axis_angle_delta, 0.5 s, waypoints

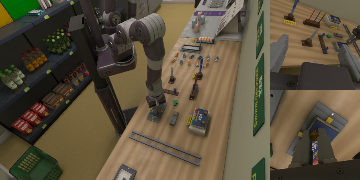R 162 -431 61, 0 2 -100, -100 -5 0, 15. L 298 66 258, 41 -87 -29, -81 -49 33, 94. Base. Camera 39 -976 813, 3 71 -71, 96 -22 -17

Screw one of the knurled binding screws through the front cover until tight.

right position: 0.1 -0.1 -0.8; gripper: 0.9
left position: 0.0 0.0 0.0
base: 0.0 0.0 0.0
